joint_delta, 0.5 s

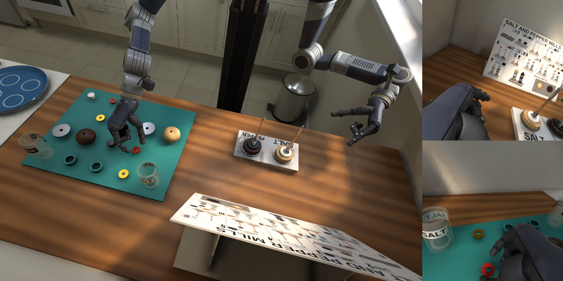R joints 52 41 -76 82 17 -53 74, 614 -228 896, 27 38 -88, 82 -58 0, 21, tips 15 22 125, 15 71 125, 7 44 74, -10 41 66, -22 39 59. L joints 79 15 -18 84 71 -93 -12, 403 390 951, 30 -81 -50, -94 -34 0, 72, tips 15 12 123, 15 -106 124, 6 -44 74, -10 -40 66, -22 -39 59. Torso joints 652. Base. Camera 928 48 1463, -57 -8 -82, -24 97 7

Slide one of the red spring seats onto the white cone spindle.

R497481498471482533499500t500500500i500500500m500500500r500500499l500500500 L500500500500500500500499t500500500i500500500m500500500r500500500l500500501 B500500500
